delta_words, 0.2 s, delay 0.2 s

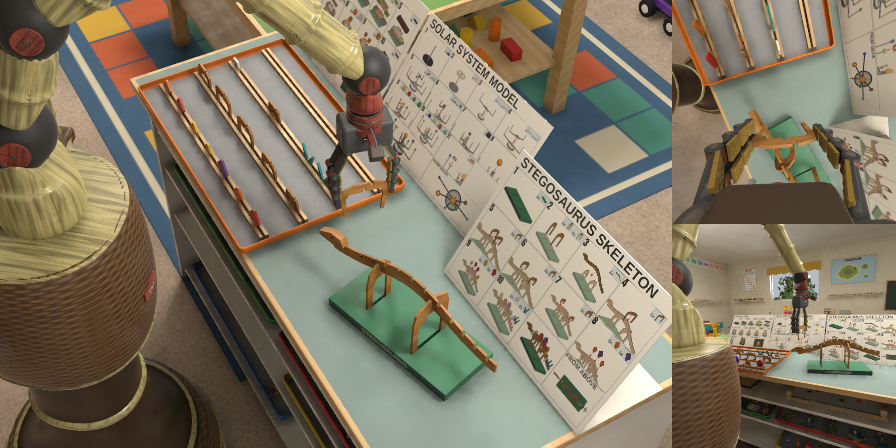R 40 1262 1239, 0 100 0, 97 0 26, 90. Camera 1466, -1 74 67, 100 1 0

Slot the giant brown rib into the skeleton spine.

R right 43 up 13 near 93 tipnear 1 ccw 14 close 11
